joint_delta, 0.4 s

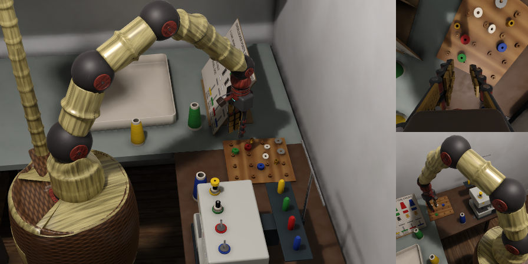R joints -7 27 30 81 0 42 -1, 643 77 128, -1 -1 -100, 15 -99 1, 31. Torso joints 253. Base. Camera -168 -1185 1521, 33 65 -69, 89 -46 0

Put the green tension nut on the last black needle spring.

R500558526478504433501500 B500500500
